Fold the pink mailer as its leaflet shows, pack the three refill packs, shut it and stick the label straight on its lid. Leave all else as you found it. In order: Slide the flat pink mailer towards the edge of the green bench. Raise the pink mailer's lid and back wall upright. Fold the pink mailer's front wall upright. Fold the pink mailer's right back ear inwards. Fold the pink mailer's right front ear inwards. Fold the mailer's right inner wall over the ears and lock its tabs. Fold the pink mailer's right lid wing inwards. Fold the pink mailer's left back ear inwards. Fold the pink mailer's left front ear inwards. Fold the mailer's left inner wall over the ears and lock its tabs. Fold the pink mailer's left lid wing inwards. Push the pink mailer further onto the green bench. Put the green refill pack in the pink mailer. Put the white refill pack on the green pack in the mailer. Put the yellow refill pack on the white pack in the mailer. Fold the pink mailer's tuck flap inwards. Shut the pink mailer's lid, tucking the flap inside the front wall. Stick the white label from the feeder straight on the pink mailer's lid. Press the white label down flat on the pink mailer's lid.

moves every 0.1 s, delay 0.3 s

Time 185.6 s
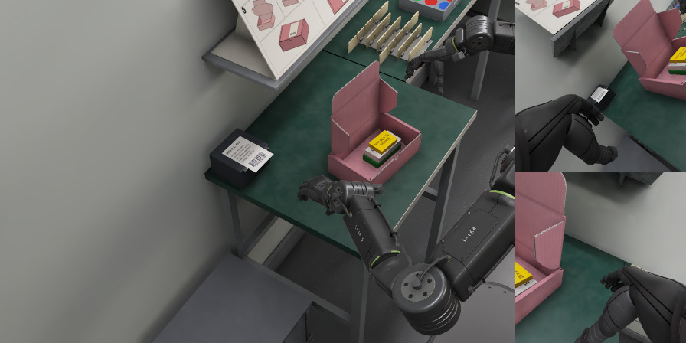C549 R588828607478594474423500563080t513489603i518589604m503590605r489590602l477587586e689793588 L512814497491598515553518417044t513489605i517432605m504432605r489432602l477431592e551759402

hold
Le495489503
Le495489503
Le494487504
hold
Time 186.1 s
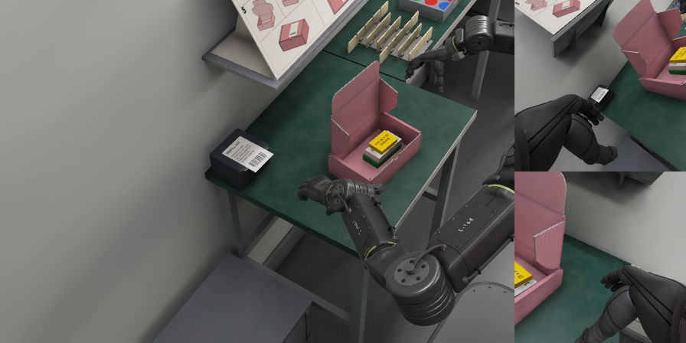C549 R588828607478594474423500563080t513489603i518589604m503590605r489590602l477587586e689793588 L512814498491598515553518417044t513489605i517432605m504432605r489432602l477431592e547752403

Le494489505
hold
hold
hold
hold
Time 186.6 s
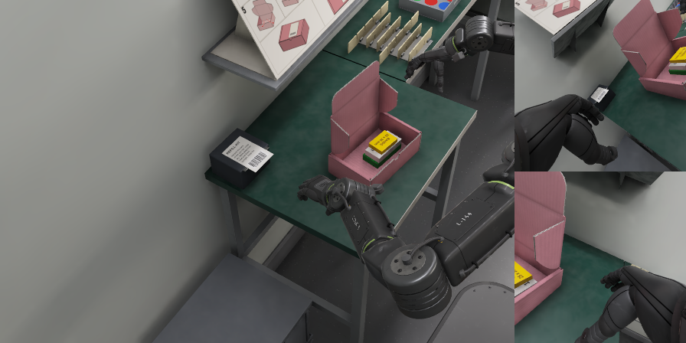C549 R588828607478594474423500563080t513489603i518589604m503590605r489590602l477587586e689793588 L512814497490598515553518417044t513489605i517432605m504432605r489432602l477431592e546748404

R475505511490499511500 L514490520503501502500t500499500i500501500m500501500r500501500l500501500
R449511521480499521500 L526480541505501504500t500495500i500505500m500505500r500505500l500505500
R429517525474498525500 L536472558508502505500e479507530
R424519519474498523500 L536469563508502505500t500495500i500505500m500505500r500505500l500504500
R421520505476498521500 L535468563509502505500t500496500i500505500m500505500r500505500l500504500
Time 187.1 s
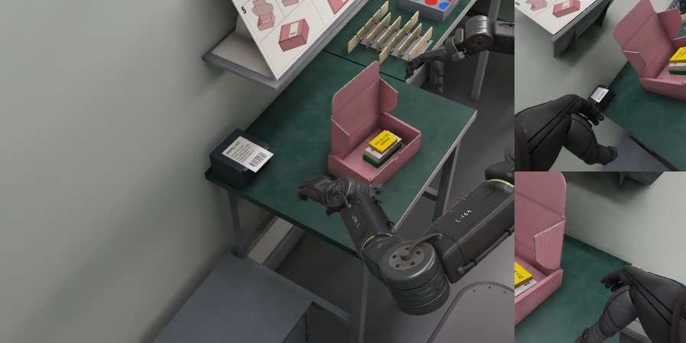C549 R586828607477593472422500563080t513489603i518589604m503590605r489590602l477587586e688794588 L512813498490598515553518417044t513489605i517432605m504432605r489432602l477431592e545746405

R424519492479498519500 L535466562508502505500t500496500
R444513487486499513500 L534463561508499504500t500490498i500505499m500503499
R470506490493500507500 L533460562506496504500t499499500i500501500m499501500l500501500e478507570
L532459563505493503500t500490498i500506499m500503499e481502578
L531461565504492503500t500503501i500499501m500500501e486498583
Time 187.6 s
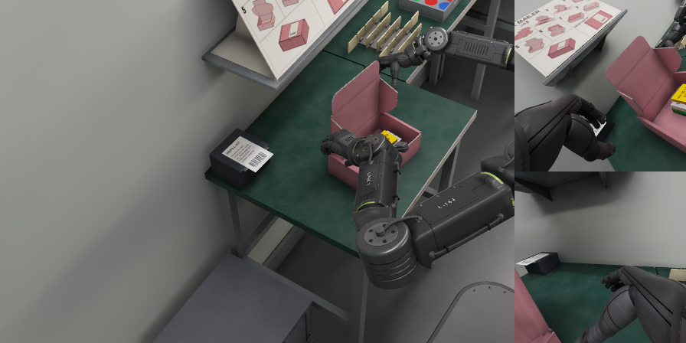C549 R554835612453564440420498560080t513489603i518589604m503590605r489590602l477587586e656799585 L527801525484595526549531419030t513482605i517440605m504440605r489440602l477438592e535750420

R502500500 L526471567504493503500e494499583
L520483569503495502500
L512496573
L506504572
L502506552
